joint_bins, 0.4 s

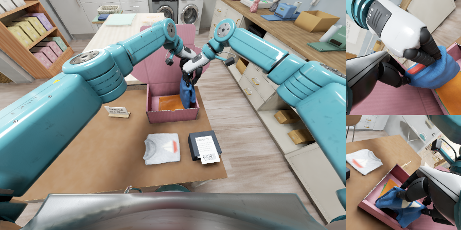R joints 88 22 -74 61 108 -77 -61, 563 -79 1012, 0 1 -100, -10 100 1, 0, tips 15 37 125, 16 54 126, 6 45 63. L joints 93 -10 -80 25 99 -55 -53, 658 -71 1019, 24 2 -97, -24 97 -4, 0, tips 15 -35 125, 17 -52 126, 7 -45 63. Torso joints 319. Base. Head 0 54. Camera 137 0 1365, 58 0 -81, 0 -100 0

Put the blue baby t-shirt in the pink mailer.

122 132 129 128 126 129 121 0 128 128 128 128 128 128 128 128 128 122 117 131 111 127 134 118 0 128 128 128 128 128 128 128 128 128 128 128 128 128 128 128
